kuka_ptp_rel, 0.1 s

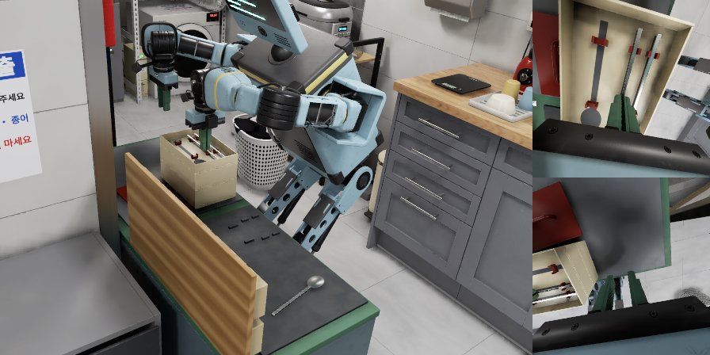R joints 132 52 -79 119 104 -103 -110, 433 -225 206, 0 0 -100, 0 -100 0, 24. L joints 140 16 -96 108 105 -84 1, 415 6 156, 0 0 -100, -100 0 0, 3. Torso joints 325. Base. Camera 1186 1276 903, -54 -68 -49, -80 59 8

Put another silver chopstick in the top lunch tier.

L: GRIP(14.7)
